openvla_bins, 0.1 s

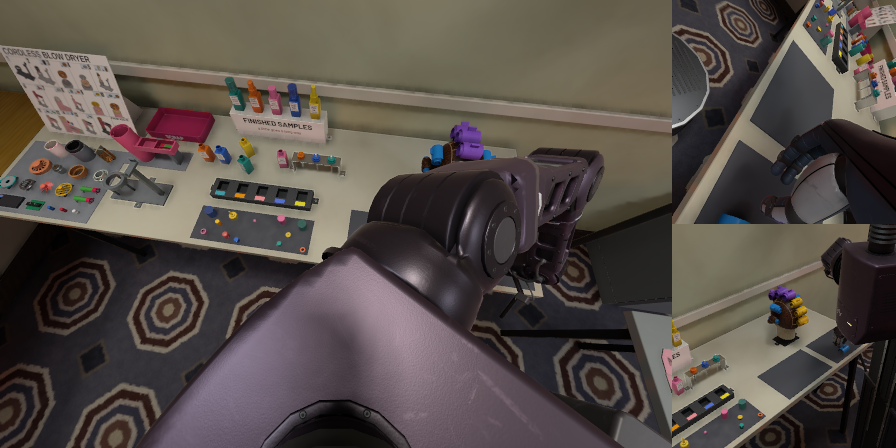R 404 126 724, 20 28 94, -91 -30 28, 18, tips 12 24 105, 20 55 105, 6 55 105, -8 34 55, -18 33 50. Base. Head -51 66. Camera 1552, 0 -41 -91

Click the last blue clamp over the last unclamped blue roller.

130 128 129 131 136 140 59 128 128 128 128 128 128 128 128 128 128 128 128 128 128 128 128 128 128 128 128
